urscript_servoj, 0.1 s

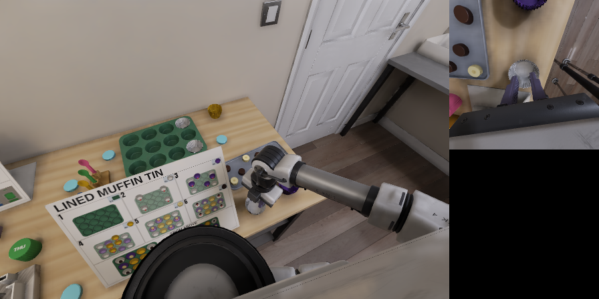R joints 109 100 -109 142 -99 71 -88, 458 -195 67, -1 0 -100, -86 -51 1, 24. Torso joints 685. Base. Head -16 52. Camera 242 -21 670, 59 -17 -79, -28 -96 0
servoj([1.8961, 1.7397, -1.9050, 2.4730, -1.7275, 1.2414, -1.5292])
rq_move(198)
set_torso([0.685])
set_base([0.000, 0.000, 0.0000])
set_head([-0.2807, 0.9084])

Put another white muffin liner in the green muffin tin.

servoj([1.8803, 1.7153, -1.9552, 2.4605, -1.7802, 1.2267, -1.5150])
set_base([0.000, 0.000, 0.0002])
